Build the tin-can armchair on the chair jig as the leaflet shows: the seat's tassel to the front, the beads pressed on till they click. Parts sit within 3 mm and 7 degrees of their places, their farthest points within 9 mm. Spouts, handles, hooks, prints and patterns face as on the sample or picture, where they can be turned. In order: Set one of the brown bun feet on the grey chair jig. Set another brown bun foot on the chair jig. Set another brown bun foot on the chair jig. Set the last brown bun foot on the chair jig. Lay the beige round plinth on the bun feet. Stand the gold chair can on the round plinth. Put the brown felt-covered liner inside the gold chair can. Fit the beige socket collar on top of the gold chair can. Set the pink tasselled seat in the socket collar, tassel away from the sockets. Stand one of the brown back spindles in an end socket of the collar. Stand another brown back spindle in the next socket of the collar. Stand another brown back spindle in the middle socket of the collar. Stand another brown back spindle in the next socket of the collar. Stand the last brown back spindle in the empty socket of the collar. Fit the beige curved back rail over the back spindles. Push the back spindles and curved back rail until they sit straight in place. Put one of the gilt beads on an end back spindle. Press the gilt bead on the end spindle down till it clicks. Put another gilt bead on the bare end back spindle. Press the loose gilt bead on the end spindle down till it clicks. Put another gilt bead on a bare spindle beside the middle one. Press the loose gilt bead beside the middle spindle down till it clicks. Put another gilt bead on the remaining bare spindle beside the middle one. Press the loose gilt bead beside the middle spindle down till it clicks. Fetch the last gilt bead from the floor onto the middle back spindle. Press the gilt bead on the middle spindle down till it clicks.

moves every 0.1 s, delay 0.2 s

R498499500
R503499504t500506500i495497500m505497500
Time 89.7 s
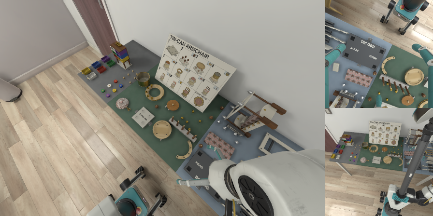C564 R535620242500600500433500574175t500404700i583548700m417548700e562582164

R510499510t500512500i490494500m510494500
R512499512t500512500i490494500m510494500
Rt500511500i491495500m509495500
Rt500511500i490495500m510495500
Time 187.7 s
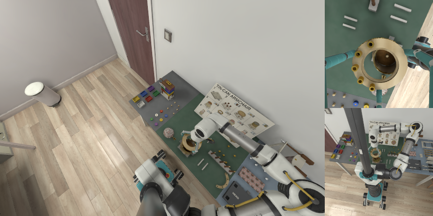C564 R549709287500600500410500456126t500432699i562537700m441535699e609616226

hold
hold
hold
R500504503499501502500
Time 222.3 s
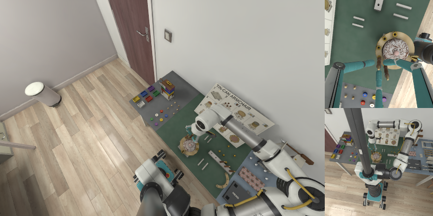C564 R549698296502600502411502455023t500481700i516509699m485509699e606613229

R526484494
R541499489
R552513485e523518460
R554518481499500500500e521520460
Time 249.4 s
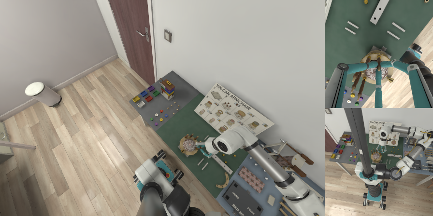C564 R560699275491599506427497432008t500490699i508506699m490505699e618623199

hold
hold
Ri493495497
R498499500
hold
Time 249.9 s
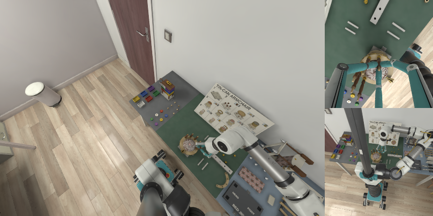C564 R560699275491599506427497432007t500491699i508505699m490505699e618623199

hold
R499496500
R499494500
Ri492496497m508497498
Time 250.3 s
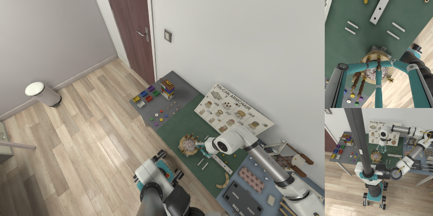C564 R560699275491599505427497432007t500490699i508505699m490505699e618623199

hold
hold
Rt500503499i495497498m506498498
hold
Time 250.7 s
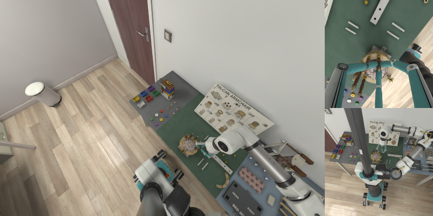C564 R560697274491599505427497432007t500490699i508505699m490506699e618622199

hold
R498499500499500500500
hold
R498499501499500501500
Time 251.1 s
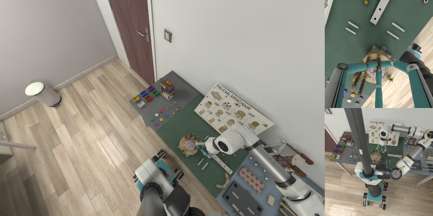C564 R560697274491599506427497432008t500490699i509505699m490506699e618622199

R498500501
hold
R498501500
R498501500
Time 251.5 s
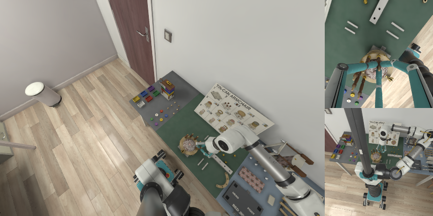C564 R560697275490599504427496432008t500490699i509505699m490506699e618623199

R498502500
hold
R498501500
R498501500
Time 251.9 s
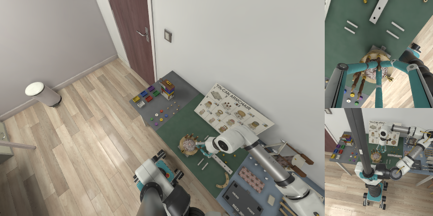C564 R560698275490599504427496432008t500490699i509505699m490506699e618623199

R499501500
R499501500
hold
hold
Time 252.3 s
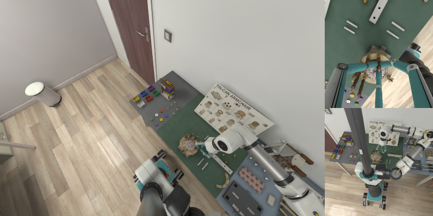C564 R560699275490599504427496432008t500490699i509505699m490506699e618623199

hold
R498500500
R498501501
hold
Ri495496498m505496498
Rt500504499i494495497m506496497
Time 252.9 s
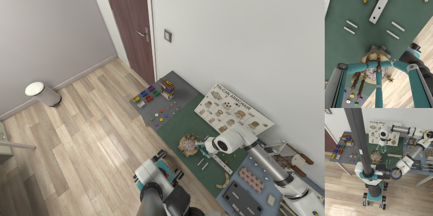C564 R560699275490599504427496432008t500490699i508505699m490506699e618624199

Rt500505499i493495497m507495497
Ri492495497
R498500500499500499500
R497500501498500498500
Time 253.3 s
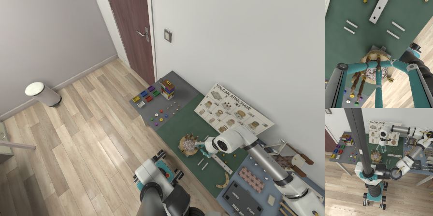C564 R560699275490599504427496432007t500490699i508504699m490505699e618624200

R496499502497500496500i493496497
R495499503497500495500
R495499503497500495500t500505498i495497498m505497498
Rt500502499i498499499m502499499
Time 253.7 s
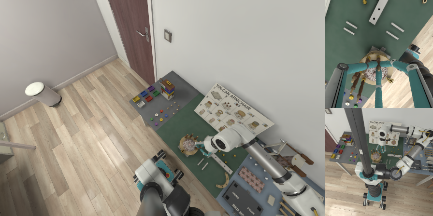C564 R559699275493600502427496432007t500490699i508504699m490505699e618622202

Rt500499500i501500500m499500500
Rt500498500i501500500m499500500
Rt500498500i502501500m498501500
R498499500t500497500i502501500m498501500
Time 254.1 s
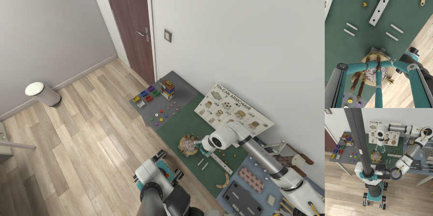C564 R559699275496600500427497432010t500489699i509505699m489506699e616620206

Rt500495500i505503500m496503500
Rt500495500i505503500m497502500
Rm498502500
hold
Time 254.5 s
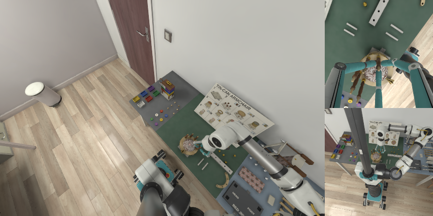C564 R559699275496600500427497432018t500484699i513507699m486508699e616620206

Ri501501500
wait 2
R499492500
R499485499500499499500
R503479496500496499500
R508479490500492500500t500496500i503502500m496502500
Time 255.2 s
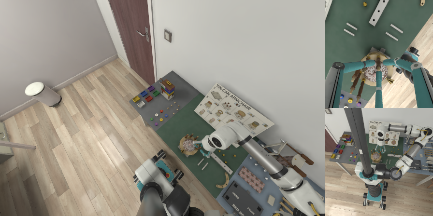C564 R559699275496600500427497432023t500482699i516509699m485509699e616620206

R518491478501484500500t500492500i506504500m493504500e506508464
R528505467501477500500
R534517460501471499500
R536522458501469499500
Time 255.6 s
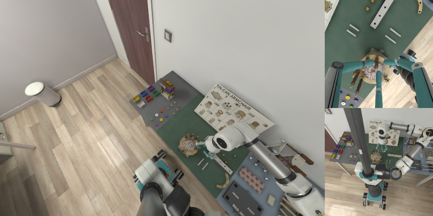C564 R562693272496600500433498426030t500478699i519510699m481511699e617619200

R536524458500469499500
R536525459500469498500
R535525459500469498500e494531438
R535526459500468498500e489529437
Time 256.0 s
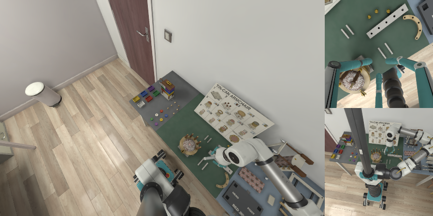C564 R575700258497600501464499407038t500474699i522513699m478513699e620630180

R535526459500468499500e485529438
R535527459500468499500
R535527460500469499500
R533529461500469498500
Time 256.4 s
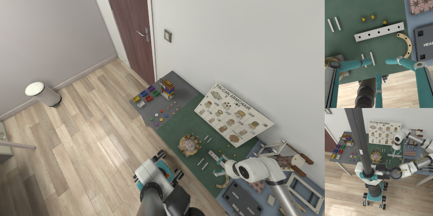C564 R588709243498600500501500400038t500474699i522513699m478513699e616641159

R532530464500470498500
R529532466500471498500
R525533471500473499500
R520533476500475499500
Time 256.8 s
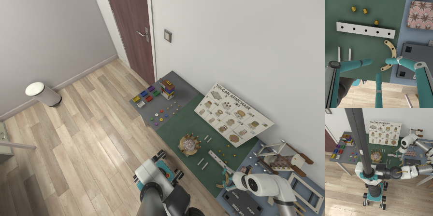C564 R600720230499600500537501407038t500474699i522513699m478513699e608650142

R513528485500481499500
R507520491500487499500
R502511497500493499500
hold
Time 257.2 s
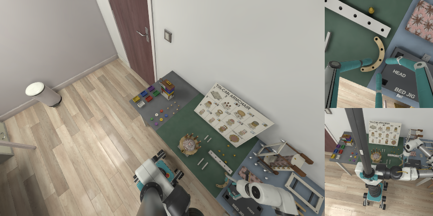C564 R608732221499600500563501423038t500474699i522513699m478513699e602655133

hold
hold
hold
hold
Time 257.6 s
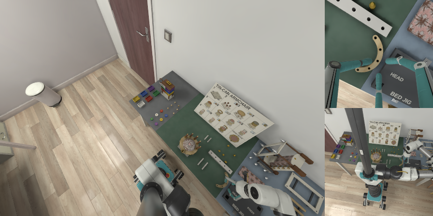C564 R609735220500600500568500427038t500474699i522513699m478513699e601656132

hold
R499498501
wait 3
R498503500
R498509500
R498515500
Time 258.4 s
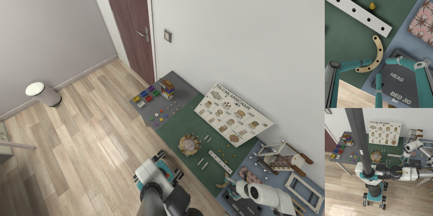C564 R609735220500600500568500427038t500474699i522513699m478513699e601656132

R499518500
R499516500
R498512500
R499507500
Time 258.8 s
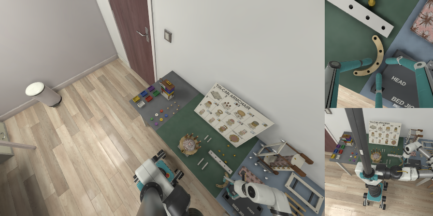C564 R609740220500600500568500427038t500474699i522513699m478512699e601656133

Ri501501501m500502501
Rm500503501
Rt500502501i499501501m502502501
Rt500504501i496499501m504500501
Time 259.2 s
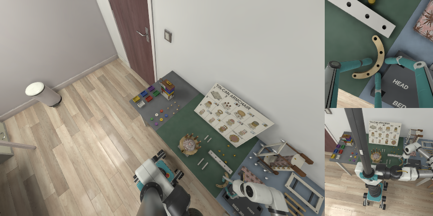C564 R609742220500600500568500427036t500474699i522511699m478510699e602657133

Ri496499500m505500500
Rt500506500i495498500m505499500
Rt500506500i495498500m505499500
Ri495498500m504498500
Rt500506500i495498500m504498500
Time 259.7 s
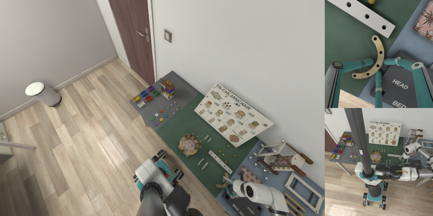C564 R609742220500600500568500427028t500479700i518510699m483509699e602657133

Rt500506500i495498500m504498500
Rt500506499i496497500m504498500
Rt500501499i496497500m501500500
Rt500505498i496497498m504497498
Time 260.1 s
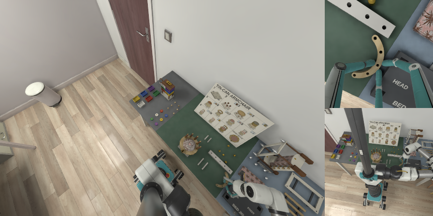C564 R609742220500600501568501427018t500484700i512508700m487508700e602657133

Rt500507497i493496497m506496497
Rt500508498
Ri496496498
Ri497495499m503495499
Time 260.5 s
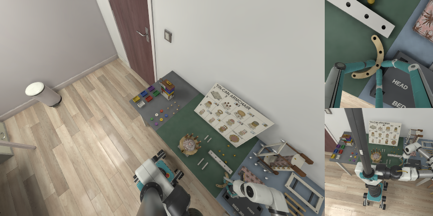C564 R609742220500600500568500427014t500484699i509507699m490507699e602657133

hold
hold
R498492500
R498484502500499500500i498494498
R498472513500493500500
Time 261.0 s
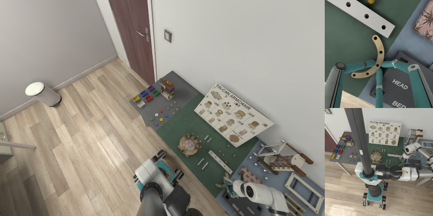C564 R609742220500600500568500427013t500485699i509508699m490507699e602657133

R498465526500486500500m502495499
R497463541499480500500e527483537
R496465550499477500500e530479546
R494466554500477500500
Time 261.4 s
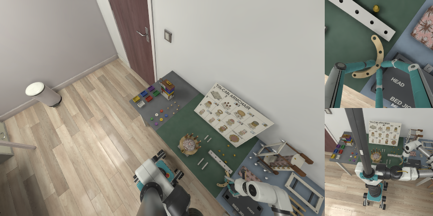C564 R609735224500600501573501432013t500484700i509507699m490507699e604655136

R491467554500477500500
R487467553500477500500i499495499m501494499
R484466552500476500500
R480465551501476500500e513480551
